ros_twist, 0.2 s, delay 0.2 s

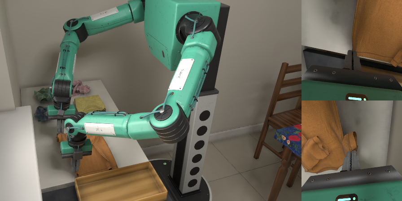R 598 30 859, 12 -1 -99, 99 1 12, 2. L 575 253 823, 11 -1 -99, -99 0 -11, 2. Base. Camera 681 1152 1633, -36 -79 -49, -92 38 7

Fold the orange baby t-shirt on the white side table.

right_twist: {linear: {x: -0.098, y: -0.007, z: 0.030}, angular: {x: -0.01, y: -0.20, z: 0.00}}
right_gripper: {position: 0.002}
left_twist: {linear: {x: -0.042, y: 0.003, z: 0.007}, angular: {x: 0.01, y: -0.22, z: 0.00}}
left_gripper: {position: 0.000}
cmd_vel: {linear: {x: 0.000, y: 0.000}, angular: {z: 0.00}}
